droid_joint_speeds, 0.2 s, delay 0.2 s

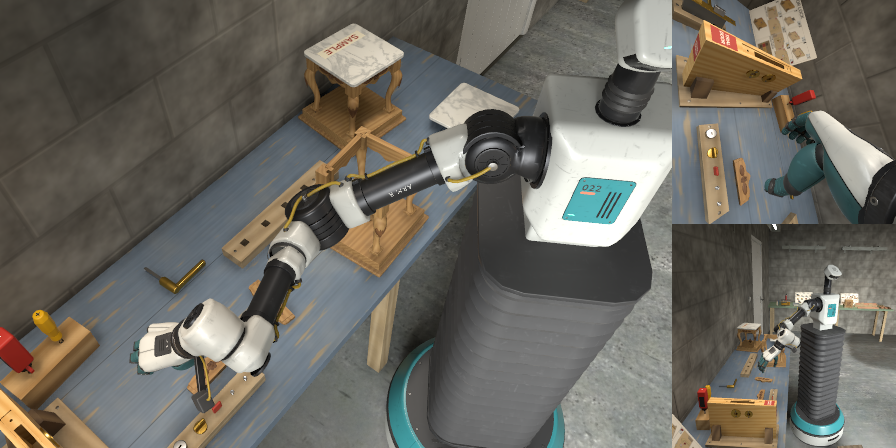R joints 13 60 81 19 -97 58, 343 -693 286, -28 -4 -96, 22 -98 -2, 75, tips 15 2 124, 21 92 126, 4 92 125, -13 92 122, -27 90 109. Torso joints 457. Base. Camera 751 -346 1268, -61 -8 -79, -14 99 0

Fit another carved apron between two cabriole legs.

[-0.30, -0.01, -0.03, 0.06, 0.15, 0.60, 0.22, 0.000, 0.000, 0.000, 0.000, 0.000, 0.000, 0.000, 0.000, 0.000, 0.000, 0.000, 0.000, 0.000, 0.000, 0.000, 0.000, 0.000, 0.000, 0.00]
